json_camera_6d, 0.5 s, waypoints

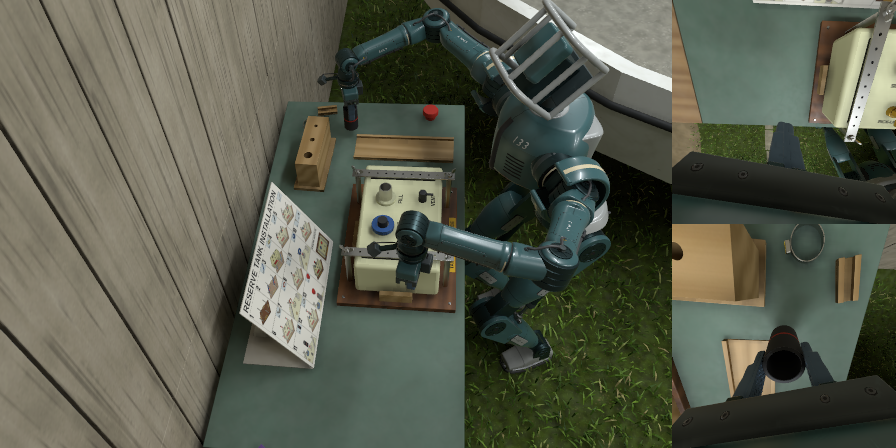R 48 -378 2220, 7 62 78, -14 -77 63, 47. L 177 139 1546, 8 62 78, 31 -76 58, 0. Base. Camera 1593, -8 -62 -78
{"right": {"position": [0.048, -0.378, 2.220], "rotation": [-0.987, 0.155, -0.032, -0.141, -0.766, 0.627], "gripper": 0.047}, "left": {"position": [0.177, 0.139, 1.546], "rotation": [-0.948, -0.193, 0.252, 0.307, -0.758, 0.575], "gripper": 0.000}, "base": [0.000, 0.000, 0.000]}

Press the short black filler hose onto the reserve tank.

{"right": {"position": [0.070, -0.332, 2.110], "rotation": [-0.987, 0.156, -0.030, -0.140, -0.766, 0.628], "gripper": 0.037}, "left": {"position": [0.177, 0.140, 1.546], "rotation": [-0.948, -0.193, 0.251, 0.307, -0.758, 0.575], "gripper": 0.000}, "base": [0.000, 0.000, 0.000]}
